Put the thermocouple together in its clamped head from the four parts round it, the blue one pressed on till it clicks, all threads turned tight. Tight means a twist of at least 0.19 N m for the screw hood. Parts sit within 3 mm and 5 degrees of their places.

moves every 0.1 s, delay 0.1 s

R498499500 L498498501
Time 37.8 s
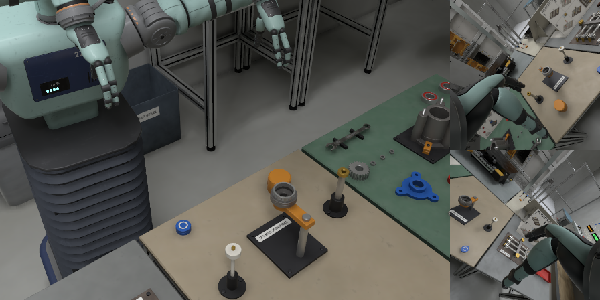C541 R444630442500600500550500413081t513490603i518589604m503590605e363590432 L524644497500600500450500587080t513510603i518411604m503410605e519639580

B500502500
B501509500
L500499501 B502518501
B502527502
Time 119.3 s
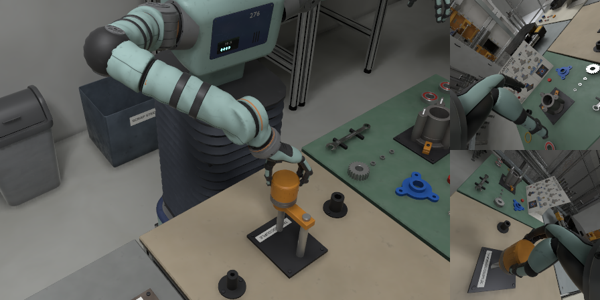C541 R531687440499600500599501513049t512509605i519569605m504572605e444622460 L627644551500600500447500585080t513510603i518411604m503410605e619639634

hold
Rt508528494i498484498m499490498
Rt496509499i499494499m500496499
Rt492497500i501501500m501501500
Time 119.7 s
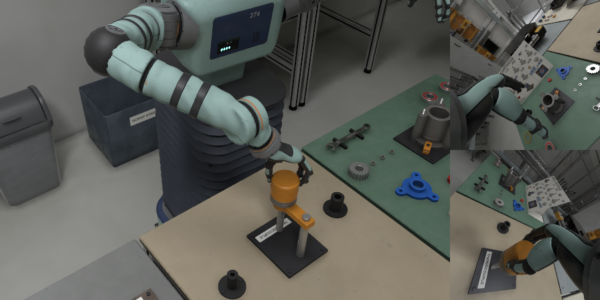C541 R532687441499600500599501513046t520512605i518568605m503572605e444622460 L627644551500600500447500585080t513510603i518411604m503410605e620639634

Rt493496500i501502500m501502500
Rt494496500i500503500m501502500
Rt496497500i500503500m500503500
Rt497496499i500505500m500505500
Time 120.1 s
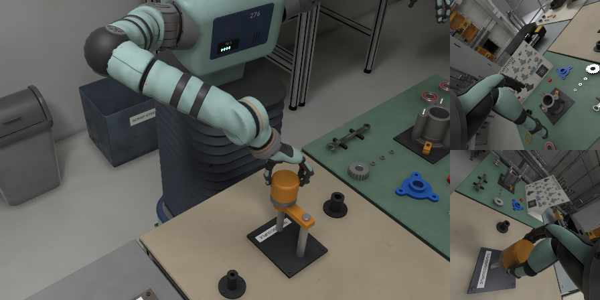C541 R532687440499600500599501512054t514506605i519571605m504574605e444622460 L627644551500600500447500585080t513510603i518411604m503410605e620639634

Rt498492499i499507500m500507500
Rt500495500i499504500m500504500
Rt500498500m499500500
R499498501t500499500i499503500m499500500
R499489501500497500500t500494500i500508500m500506500
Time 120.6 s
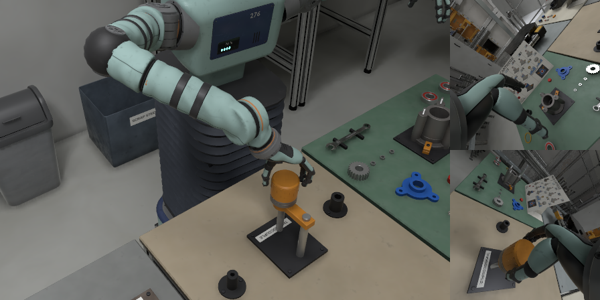C541 R532687440499600500599501512066t512499604i518577605m504580605e444622460 L627644551500600500447500585080t513510603i518411604m503410605e620639634

R498477501500494500500t500493500i500508500
R494468504499493500500
R489464509499493499500
R484469514500495499500
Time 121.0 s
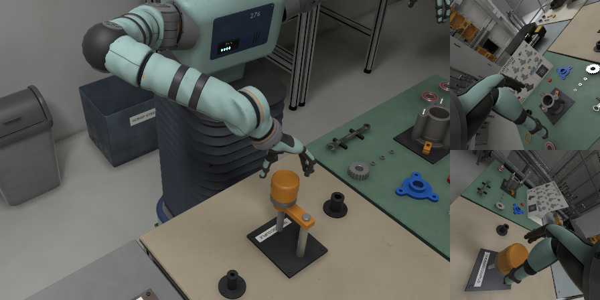C541 R531679441499600499598501519080t512493604i518586605m504585605e443619461 L627644551500600500447500585080t513510603i518411604m503410605e620639634

R480479517
R482487514
R488492509
R494496505
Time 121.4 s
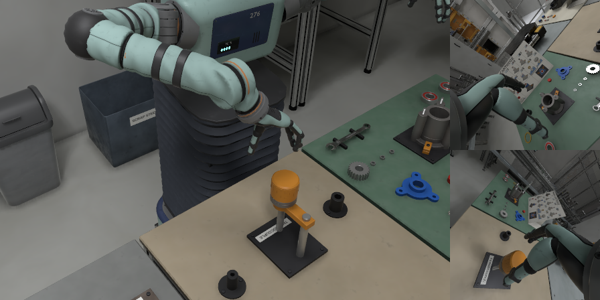C541 R524669447500600499597500523081t512493604i518586605m504586605e434616465 L627644551500600500447500585080t513510603i518411604m503410605e620639634

hold
hold
hold
hold
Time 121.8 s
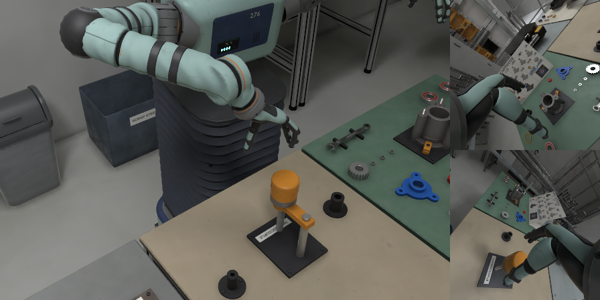C541 R523668448500600499597500523081t512493604i518586605m504586605e433615466 L627644551500600500447500585080t513510603i518411604m503410605e620639634

hold
hold
hold
hold
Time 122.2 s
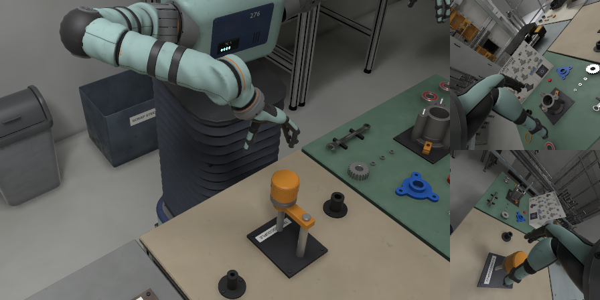C541 R522668448500600499597500523081t512493604i518586605m504586605e433615466 L627644551500600500447500585080t513510603i518411604m503410605e620639634

hold
hold
hold
hold
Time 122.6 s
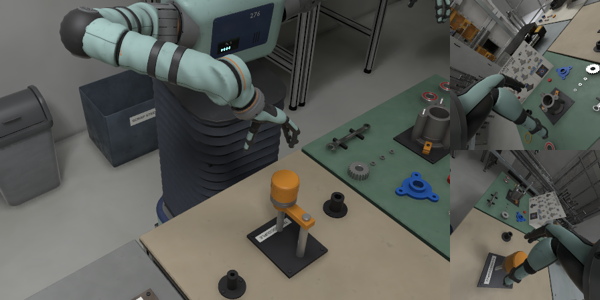C541 R522668448500600499597500523081t512493604i518586605m504586605e433615466 L627644551500600500447500585080t513510603i518411604m503410605e620639634

done
